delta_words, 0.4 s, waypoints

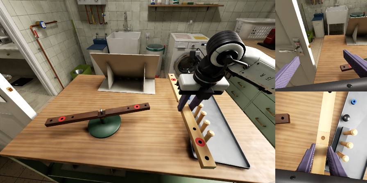R 195 333 304, 1 98 21, 100 -1 -2, 33. L -492 171 159, -11 42 90, 99 0 13, 128. Base. Camera 502, 0 63 78, 100 0 0

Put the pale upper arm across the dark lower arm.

R left 142 up 1 near 37 ccw 5 close 33 L right 0 tipaway 0
